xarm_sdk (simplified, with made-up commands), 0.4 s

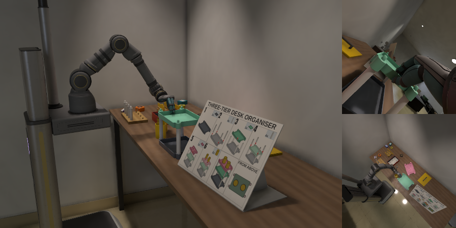R 439 -256 158, -5 -64 -77, -9 -77 64, 2, tips 13 32 105, 18 46 106, 4 46 105. Base. Camera -263 -1693 580, 42 87 -26, 90 -44 -2
arm.set_servo_cartesian([439.4, -255.9, 158.0, 140.4, -1.1, -5.6])
arm.set_gripper_position(17)
arm.move_thumb(12.7, 31.8, 104.6)
arm.move_index(17.9, 46.3, 105.6)
arm.move_middle(3.8, 45.8, 105.2)
base.move(0.0, 0.0, 0.0)

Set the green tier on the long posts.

arm.set_servo_cartesian([439.1, -256.6, 157.8, 140.1, -1.0, -5.6])
arm.set_gripper_position(101)
arm.move_thumb(12.6, 27.2, 104.7)
arm.move_index(18.0, 50.9, 106.0)
arm.move_middle(3.7, 50.3, 105.6)
